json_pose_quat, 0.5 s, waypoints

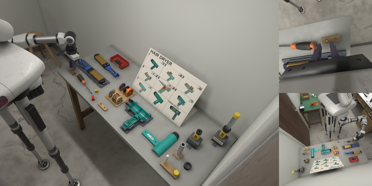R 594 63 59, -13 3 -99, 25 97 0, 27. Base. Camera -141 -793 1021, 60 27 -75, 48 -87 7
{"arm": {"position": [0.594, 0.063, 0.059], "rotation": [0.065, -0.128, -0.990, -0.009], "gripper": 0.027}, "base": [0.000, 0.000, 0.000]}

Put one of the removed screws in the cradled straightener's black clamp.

{"arm": {"position": [0.591, 0.067, 0.055], "rotation": [0.066, -0.146, -0.987, -0.012], "gripper": 0.018}}
